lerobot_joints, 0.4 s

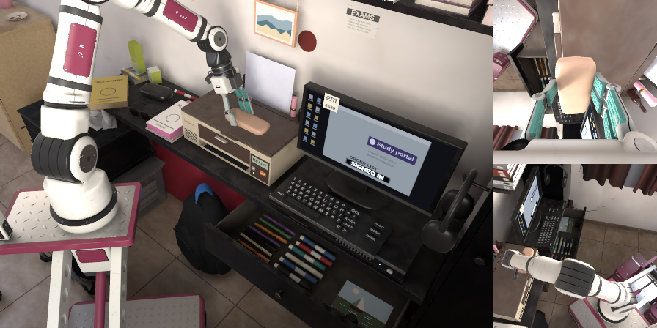R joints 19 30 -38 108 -2 40 83, 562 -432 983, -18 -30 -94, 73 -68 8, 58. Torso joints 387. Camera -439 -360 1675, 74 -7 -67, -9 -100 1
{"j1.pos": 18.9, "j2.pos": 29.6, "j3.pos": -38.1, "j4.pos": 108.4, "j5.pos": -1.9, "j6.pos": 39.8, "j7.pos": 82.8, "grip.pos": 48, "t1.pos": 387.4}

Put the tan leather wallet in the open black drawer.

{"j1.pos": 28.2, "j2.pos": 23.7, "j3.pos": -38.6, "j4.pos": 117.1, "j5.pos": -2.4, "j6.pos": 32.2, "j7.pos": 71.2, "grip.pos": 40, "t1.pos": 387.4}
